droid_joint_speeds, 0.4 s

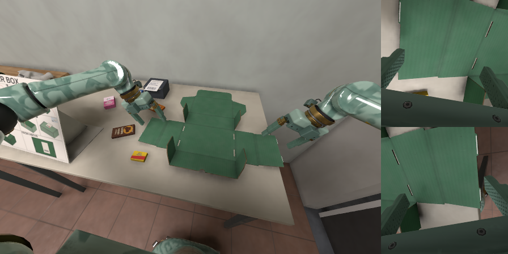R joints 92 56 -81 95 128 -92 63, 545 -247 81, -1 38 -93, 1 -93 -38, 110. L joints 93 57 -83 95 129 -90 62, 542 258 79, 0 -38 -93, 1 -93 38, 110. Torso joints 215. Base. Head 12 48. Camera 198 16 466, 65 14 -74, 21 -98 0

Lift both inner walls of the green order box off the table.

[-0.19, -0.03, -0.01, -0.04, -0.19, 0.19, -0.12, 0.00, -0.19, -0.03, 0.00, -0.10, -0.17, 0.17, -0.21, 0.00, 0.000, 0.000, 0.000, 0.000, 0.00, 0.00]
